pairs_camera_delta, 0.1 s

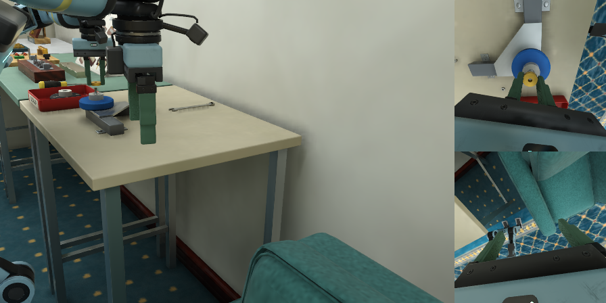R -130 -43 662, -3 94 35, 32 34 -88, 110. L -387 -207 1288, -4 94 35, -94 8 -32, 27. Base. Camera 380, 3 -94 -35

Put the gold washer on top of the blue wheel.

R: position x=+0 y=+0 z=+0 | L: position x=-1 y=+3 z=+1 grip=-27 | base forward=+0 left=+0 turn_left=+0.0
